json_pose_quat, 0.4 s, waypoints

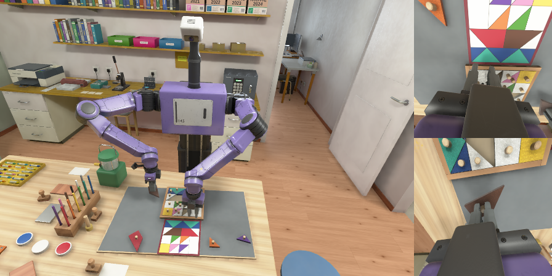R 294 -198 74, 0 0 -100, 100 4 0, 10. L 452 27 74, 0 0 -100, -17 -99 0, 23. Base. Camera 1161 67 907, -86 1 -51, -1 100 4
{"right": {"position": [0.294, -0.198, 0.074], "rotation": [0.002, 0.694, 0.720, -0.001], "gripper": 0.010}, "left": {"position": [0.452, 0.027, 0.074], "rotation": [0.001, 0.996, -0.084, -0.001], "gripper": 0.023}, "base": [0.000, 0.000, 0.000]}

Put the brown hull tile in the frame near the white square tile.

{"right": {"position": [0.300, -0.135, 0.074], "rotation": [0.001, 0.944, 0.330, 0.001], "gripper": 0.008}, "left": {"position": [0.506, 0.074, 0.073], "rotation": [0.002, 0.975, -0.221, -0.001]}, "base": [0.000, 0.000, 0.001]}
